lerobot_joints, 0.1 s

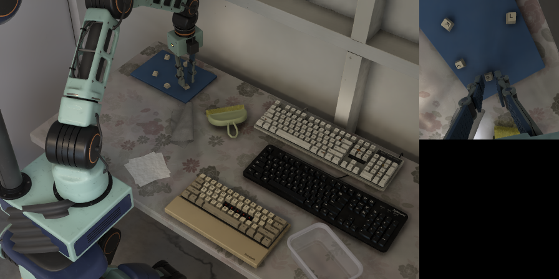R joints -23 47 -18 81 16 55 -72, 598 121 46, 0 0 -100, 96 -28 0, 23. Torso joints 252. Base. Camera -599 -873 1332, 56 42 -71, 60 -80 0
{"j1.pos": -23.5, "j2.pos": 46.5, "j3.pos": -18.0, "j4.pos": 81.1, "j5.pos": 16.1, "j6.pos": 55.1, "j7.pos": -72.2, "grip.pos": 17, "t1.pos": 252.2, "forward.pos": 0.0, "left.pos": 0.0, "turn_left.pos": 0.0}

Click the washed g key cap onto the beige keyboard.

{"j1.pos": -23.4, "j2.pos": 46.6, "j3.pos": -18.0, "j4.pos": 81.5, "j5.pos": 16.2, "j6.pos": 54.6, "j7.pos": -71.9, "grip.pos": 17, "t1.pos": 252.2, "forward.pos": -0.2, "left.pos": -0.2, "turn_left.pos": 0.0}
